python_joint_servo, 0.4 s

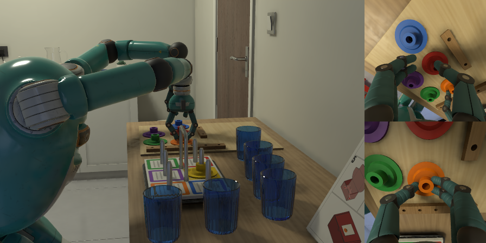R joints 136 4 -86 50 106 -85 75, 481 212 36, -1 1 -100, 100 -1 -1, 21, tips 0 -20 146, 12 20 147, -12 18 146. L joints 116 98 -79 104 -77 89 -12, 496 384 81, 1 0 -100, 71 -71 1, 35, tips 0 27 146, 12 -26 147, -12 -26 146. Torso joints 317. Base. Camera 287 -1294 436, 13 97 -22, 99 -13 -1
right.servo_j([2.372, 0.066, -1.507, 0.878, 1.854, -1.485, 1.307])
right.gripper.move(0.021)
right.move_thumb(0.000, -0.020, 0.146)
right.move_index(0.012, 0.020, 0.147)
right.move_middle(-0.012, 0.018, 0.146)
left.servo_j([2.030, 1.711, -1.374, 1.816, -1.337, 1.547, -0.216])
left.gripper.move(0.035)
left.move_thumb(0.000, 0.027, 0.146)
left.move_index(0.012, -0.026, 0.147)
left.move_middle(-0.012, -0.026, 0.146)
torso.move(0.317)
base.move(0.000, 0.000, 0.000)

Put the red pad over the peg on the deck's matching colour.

right.servo_j([2.397, 0.125, -1.484, 0.956, 1.863, -1.509, 1.337])
right.gripper.move(0.006)
right.move_thumb(0.000, -0.008, 0.141)
right.move_index(0.012, 0.010, 0.144)
right.move_middle(-0.012, 0.010, 0.143)
left.servo_j([2.067, 1.666, -1.390, 1.857, -1.337, 1.545, -0.127])
left.move_middle(-0.012, -0.025, 0.146)
